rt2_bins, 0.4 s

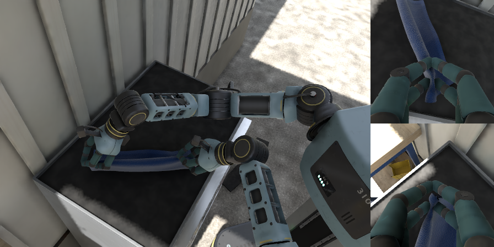R 694 -287 103, 56 7 -82, 8 -100 -3, 0, tips 19 -4 131, 19 5 133, -19 8 128, -19 -9 130. L 429 -242 104, 50 -49 -71, -52 -83 20, 0, tips 19 4 131, 19 -5 133, -19 -9 130, -19 8 129. Camera 618 143 793, -25 -57 -78, -95 28 10

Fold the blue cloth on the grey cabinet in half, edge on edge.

0 125 83 166 146 118 137 255 128 128 128 128 128 128 128 128 128 128 128 128 126 86 166 83 124 111 255 128 128 128 128 128 128 128 128 128 128 128 128
